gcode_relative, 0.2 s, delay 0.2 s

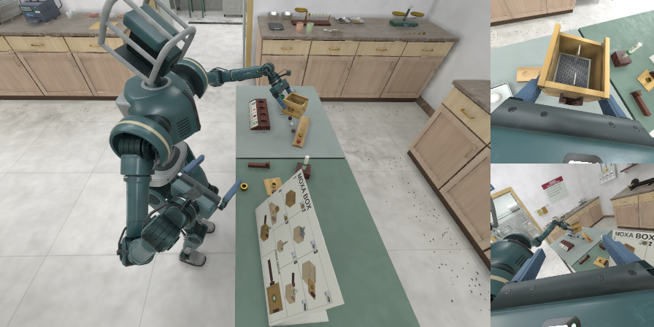R 328 -307 426, 34 94 -7, 91 -34 -22, 110. L 517 433 193, 65 -31 -69, -42 -91 1, 93. Base. Camera 456 -687 894, -10 67 -74, 98 17 2

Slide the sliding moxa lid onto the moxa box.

T1 G91 G1 X-0.5 Y16.4 Z-2.2 A-1.9 B-2.4 C3.0 S68.2
T2 G91 G1 X-1.0 Y-5.3 Z-1.9 A0.9 B0.4 C-1.6 S82.9
